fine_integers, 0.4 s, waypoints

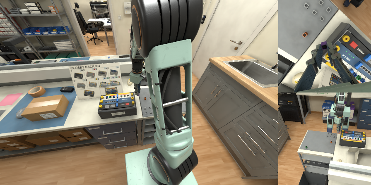R 477 28 172, 0 0 -100, -77 64 0, 16. Base. Camera -2 118 676, 67 -14 -72, -21 -98 0
47675,2815,17222,-13326,28417,-62,1568,0,0,0

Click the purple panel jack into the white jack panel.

51019,12799,18172,-19703,24414,5,0,-6,0,1
